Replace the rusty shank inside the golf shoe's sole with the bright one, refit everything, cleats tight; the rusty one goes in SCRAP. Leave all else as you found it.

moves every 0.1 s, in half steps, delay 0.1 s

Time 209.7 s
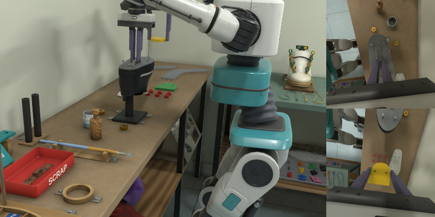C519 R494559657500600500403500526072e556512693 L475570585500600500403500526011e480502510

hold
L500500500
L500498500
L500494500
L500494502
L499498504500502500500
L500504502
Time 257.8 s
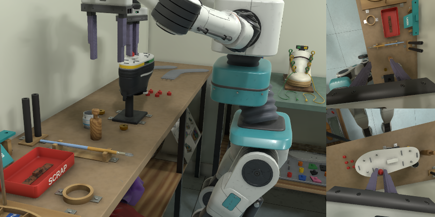C519 R470566598500600500433500426020e517509656 L462552499500600500404500527070e507513446

R500500502500618500500
R500500502500618500500
R500500502500620500500e508476498
R500500502502620500500
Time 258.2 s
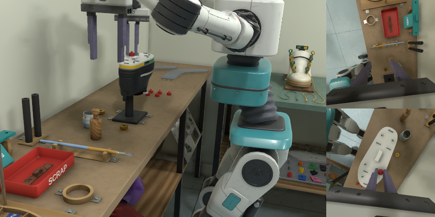C519 R470566598500600500400500506020e518506656 L462552499500600500404500527070e507513446

R500500502502620500500
R500500502502620500500
R500500502500620500500
R500500502500620500500
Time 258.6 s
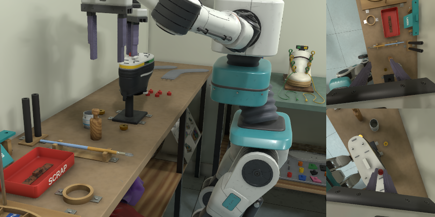C519 R470566598500600500443500582020e519502655 L462552499500600500404500527070e507513446

R500500502502620500500
R500500502502618500500
R500500502500618500500e508472490
R500500502500620500500
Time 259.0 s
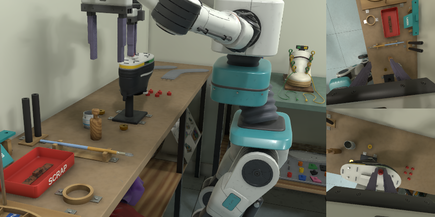C519 R470566598500600500528500596020e520498654 L462552499500600500404500527070e507513446

R500500502502622500500
R500500502502622500500
R500500502500622500500
R500500500500622500500
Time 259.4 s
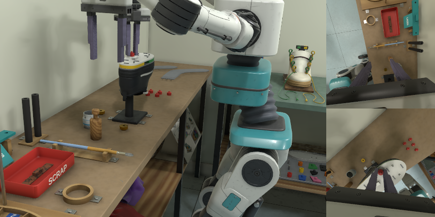C519 R470566599500600500592500538020e522492652 L462552499500600500404500527070e507513446

R500500500500596500500
R500500498500548500500
hold
hold
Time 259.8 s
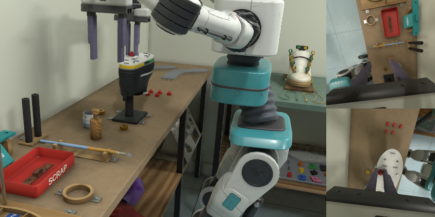C519 R470566599500600500597500475020e524488650 L462552499500600500404500527070e507513446

hold
R500500500500502500510
hold
hold
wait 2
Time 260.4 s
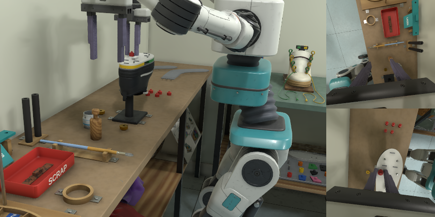C519 R470566599500600500597500474030e524488650 L462552499500600500404500527070e507513446

hold
R500486500
R500464500
R507454511500490500500
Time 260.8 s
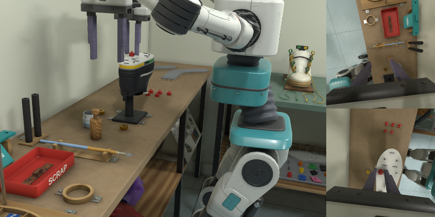C519 R470564599500600500596500473030e524488650 L462552499500600500404500527070e507513446

R518464533500472500500
R533480564500452500500
R548488594500436498500
R556496610500428498500e565516596
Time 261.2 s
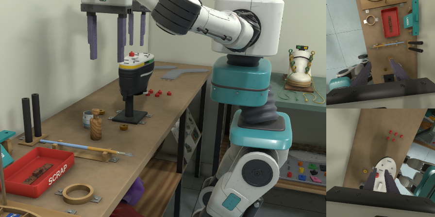C519 R475557608499600500600501500030e529486657 L462552499500600500404500527070e507513446

R559504614500426500500e573524596
R557524606500418500500e569540589
R551554597502410498500e561556580
R543584581502404498500e548564565
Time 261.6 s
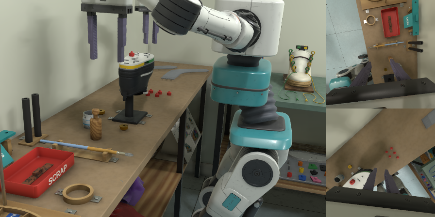C519 R488560632499600499583501556030e544492678 L462552499500600500404500527070e507513446

R532606560502404500500e536566551
R524618544502408500500e522564536
R515624531500412500500e509558523
R509624521500418500500
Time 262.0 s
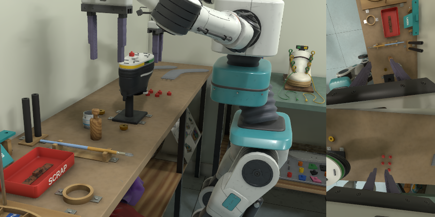C519 R494584645500600500527500596030e553507690 L462552499500600500404500527070e507513446

R507624513500424500500
R504610507500434500500
R500584502500450500500
R500552500500470502500
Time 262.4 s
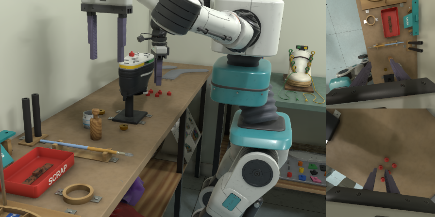C519 R495609647501600500474500597030e551518692 L462552499500600500404500527070e507513446

R500522500500488502500
hold
hold
R500512498
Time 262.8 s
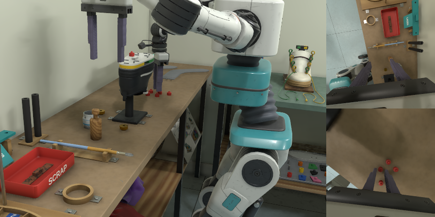C519 R495614647500600500465500594030e550521692 L462552499500600500404500527070e507513446

R498526498
R498532500e488506494
R498528500500500500471
R500516500
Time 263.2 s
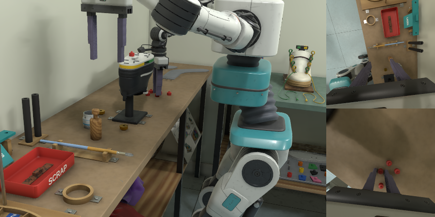C519 R495619647500600500466500594030e548522692 L462552499500600500404500527070e507513446

hold
R500500500
hold
hold
R500478500
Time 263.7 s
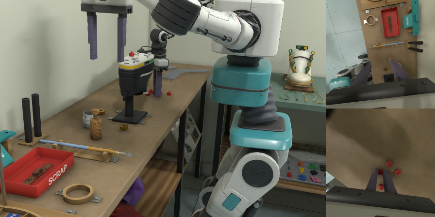C519 R495620647500600500466500594020e548523691 L462552499500600500404500527070e507513446

R500454500500496500500
R500430498500472500500
R499412496500446500500
R498392490500426500500
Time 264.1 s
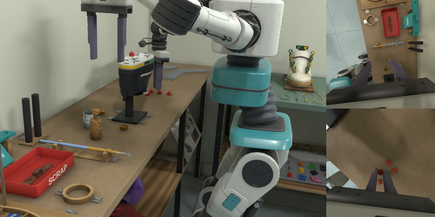C519 R495609647499600500452500588020e550520692 L462552499500600500404500527070e507513446

R496382484500412498500e507454494
R495380477500402498500e495448485
R491382467500398498500
R487390454500394500500
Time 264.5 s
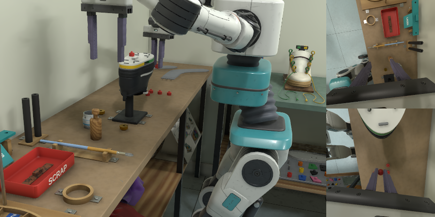C519 R494583643500600500408500539020e552510691 L462552499500600500404500527070e507513446

R485398442500392500500
R481414426502392500500
R478428413500392500500e440466444
R475448397500394500500e431470432
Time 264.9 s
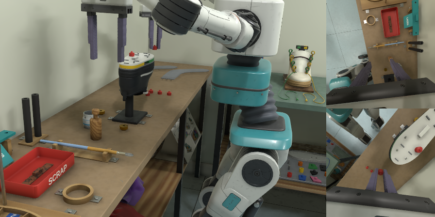C519 R490562629500600500408500460020e544502684 L462552499500600500404500527070e507513446

R470464388500398500500e427480424
R469482382500404500500e426492416
R468496378498412500500e428502410
R468502378498414500500e435506404
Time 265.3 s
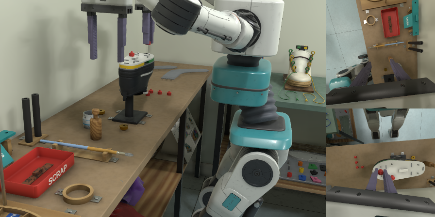C519 R484555604501600501461501408020e529498667 L462552499500600500404500527070e507513446

R470504378498414500500e444506400
R471508380498414502500
R470514386498414502500
R476520413498426502500
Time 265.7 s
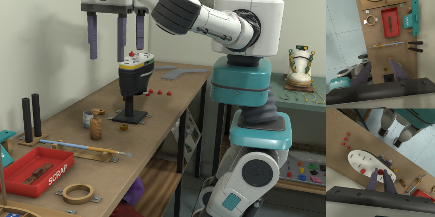C519 R478556577501600501524500403020e516499644 L462552499500600500404500527070e507513446

R483524442498446502500
R490524474498470502500
R496524493
R498524500
